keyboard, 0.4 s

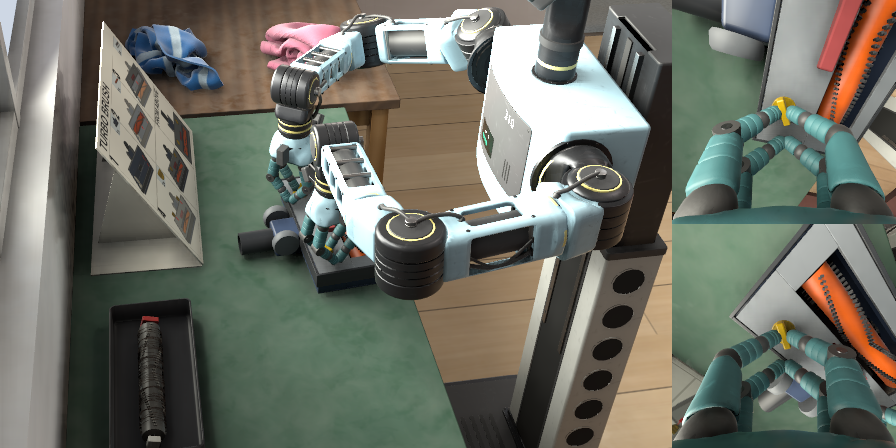R -38 1041 1360, 1 100 0, 88 -1 -47, 3, tips 19 -10 130, 19 10 130, -19 6 129, -19 -5 129. L 28 1041 1197, 0 100 0, 86 -1 50, 2, tips 19 9 130, 19 -10 130, -19 -4 129, -19 6 128. Base. Camera 1905, 2 63 77, 100 -4 0

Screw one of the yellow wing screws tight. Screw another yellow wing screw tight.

R> a6 w10 e36 x3 thumb 0 3 -2 index 0 -5 -4 middle 0 -4 -3 ring 0 4 -3 L> a12 e36 x2 thumb 0 -3 -3 index 0 4 -4 middle 0 4 -4 ring 0 -4 -4
